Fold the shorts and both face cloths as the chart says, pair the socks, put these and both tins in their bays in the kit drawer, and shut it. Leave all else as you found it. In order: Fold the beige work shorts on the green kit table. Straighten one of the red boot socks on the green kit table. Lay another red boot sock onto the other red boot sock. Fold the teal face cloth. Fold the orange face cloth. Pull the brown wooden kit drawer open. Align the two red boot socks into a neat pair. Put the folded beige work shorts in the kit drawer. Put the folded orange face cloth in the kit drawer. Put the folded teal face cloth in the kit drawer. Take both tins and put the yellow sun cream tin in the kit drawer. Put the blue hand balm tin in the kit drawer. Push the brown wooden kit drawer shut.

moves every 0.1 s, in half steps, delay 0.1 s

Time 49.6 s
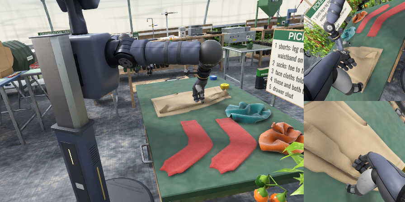C523 R557617517509594467475534591050t515514624i521579625m504580625r487580621l472581609e549535439 L479574535500600500409500542050t515486624i521421625m504421625r487420622l472418610e390537589

R511500470
R512500468
R512500468
R512500468
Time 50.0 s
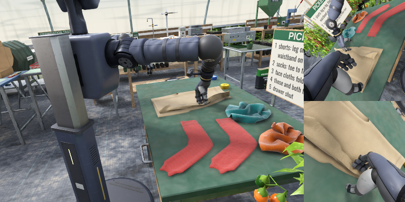C523 R560617510509594467475534591050t515514624i521579625m504580625r487580621l472581609e547530435 L479574535500600500409500542050t515486624i521421625m504421625r487420622l472418610e390537589

R511500470
R511500470
R511498470m500499500
R512496468
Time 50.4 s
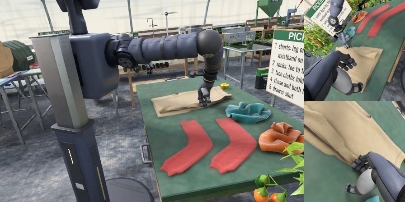C523 R562617503509594467475534591050t515514624i521579625m504580625r487580621l472581609e546526432 L479574535500600500409500542050t515486624i521421625m504421625r487420622l472418610e390537589

R510494471
R509494473
R505494480
R504494487
